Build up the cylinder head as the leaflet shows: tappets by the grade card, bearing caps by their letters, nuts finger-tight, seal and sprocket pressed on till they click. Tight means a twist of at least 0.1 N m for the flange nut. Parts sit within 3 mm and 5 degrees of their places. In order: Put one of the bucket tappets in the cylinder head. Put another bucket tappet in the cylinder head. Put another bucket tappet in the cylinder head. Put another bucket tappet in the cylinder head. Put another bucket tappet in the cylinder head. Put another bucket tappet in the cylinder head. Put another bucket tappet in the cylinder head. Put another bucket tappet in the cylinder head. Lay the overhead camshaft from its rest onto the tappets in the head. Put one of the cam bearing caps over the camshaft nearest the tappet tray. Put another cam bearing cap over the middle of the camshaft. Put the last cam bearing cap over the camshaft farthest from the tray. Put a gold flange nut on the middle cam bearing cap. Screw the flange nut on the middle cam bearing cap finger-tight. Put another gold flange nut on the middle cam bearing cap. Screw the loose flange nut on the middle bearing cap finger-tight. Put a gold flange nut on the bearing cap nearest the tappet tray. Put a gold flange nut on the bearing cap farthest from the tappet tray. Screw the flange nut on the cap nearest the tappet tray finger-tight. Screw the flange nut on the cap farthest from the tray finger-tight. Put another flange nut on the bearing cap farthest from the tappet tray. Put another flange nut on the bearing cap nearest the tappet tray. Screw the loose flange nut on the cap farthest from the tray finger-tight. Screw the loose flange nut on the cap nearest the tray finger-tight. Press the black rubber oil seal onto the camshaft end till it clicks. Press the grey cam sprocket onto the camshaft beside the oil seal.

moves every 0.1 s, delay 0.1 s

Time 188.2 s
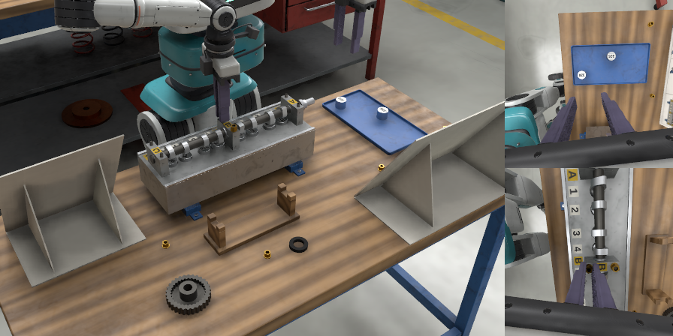C538 R482707563500600500528500404012e416622530 L563692625500600500564500423050e596642690

R499500500500556500500e501490504
R499500500500556500500
R499500500500556500500
R499500500500556500500e501490506
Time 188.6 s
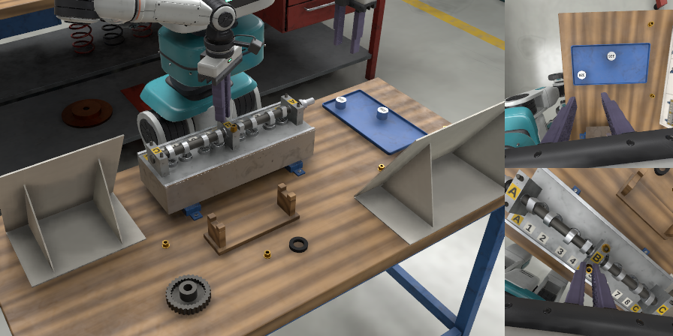C538 R482707563500600500447500415012e417618532 L563692625500600500564500423050e596642690

R499500500500556500500
R499500500500556500500e501489506
R499500500501556500500
R499500500501555500500e502488506
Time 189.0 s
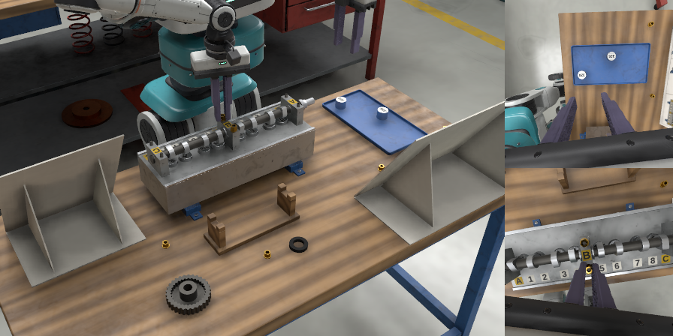C538 R482707563500600500401500484012e417614534 L563692625500600500564500423050e596642690

R499500500500554500500
R499500500500549500500
R500500500500541500511
R500500500500524500500
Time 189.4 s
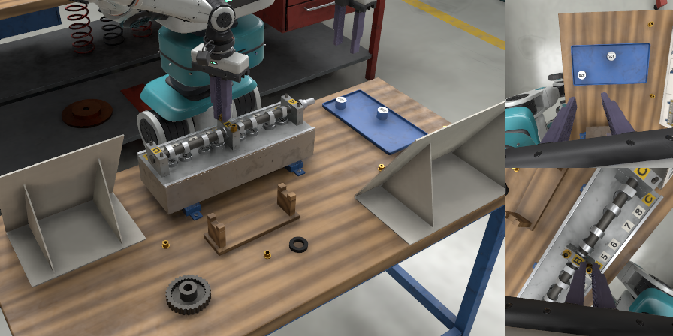C538 R482707563501600500418500557012e418609537 L563692625500600500564500423050e596642690

R500500500500508500500
hold
R500500500500500500500
hold
R500500500500497500500
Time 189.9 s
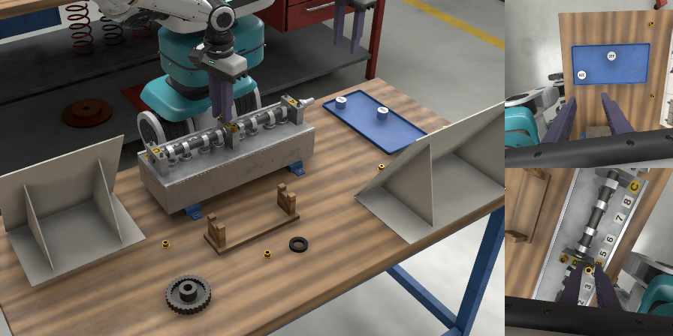C538 R482707563500600500426500568023e418608537 L563692625500600500564500423050e596642690

R500500500500483500500
R500500500500467500500e499505498
R500500500500455500500
R500500500500448500500
